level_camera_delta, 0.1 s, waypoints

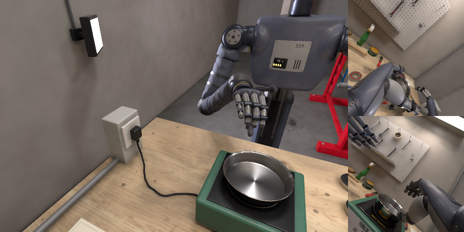R 199 282 414, -15 60 -78, -6 -80 -60, 56, tips 15 11 124, 21 83 125, 4 82 125, -13 83 122, -27 86 109. L 404 191 395, -98 8 20, 20 -1 98, 96, tips 15 12 123, 21 -106 124, 4 -106 125, -13 -107 122, -28 -104 102. Camera 475, -2 50 86, 100 3 0

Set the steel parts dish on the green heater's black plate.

R491472524503500500499t500500500i500500500m500500500l500500500 L500500500
